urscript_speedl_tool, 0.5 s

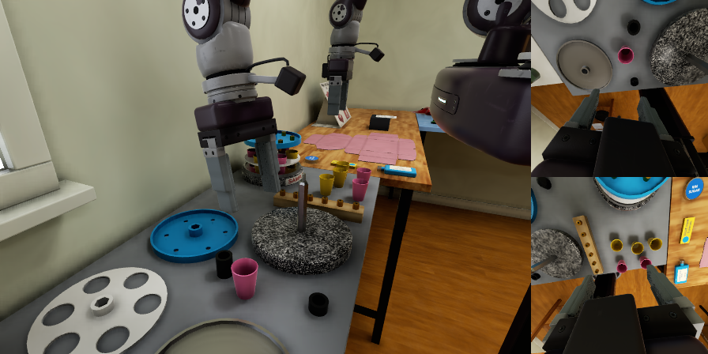R 197 110 767, 0 100 -1, 42 1 91, 94. L -21 163 342, 16 97 -15, 70 -1 71, 70. Base. Camera 370, 0 38 93, 100 1 0

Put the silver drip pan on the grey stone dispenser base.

speedl(in_tool([0.051, 0.139, 0.002, 0.00, 0.00, 0.00]), a=5) # right
rq_move(0) # right
speedl(in_tool([-0.031, -0.096, 0.128, 0.19, -0.39, 0.58]), a=5) # left
rq_move(100) # left
set_base([0.000, 0.000, 0.000])
